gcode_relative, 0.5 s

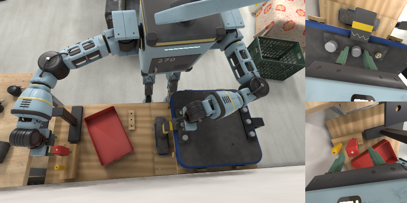R 423 -666 980, 0 0 -100, -99 12 0, 72. L 421 -2 992, 0 0 -100, -99 11 0, 44. Base. Camera 617 -271 1836, -38 14 -91, 17 98 7

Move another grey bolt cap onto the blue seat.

T2 G91 G1 X-0.1 Y-0.1 Z-0.8 A0.0 B0.0 C0.0 S6.9
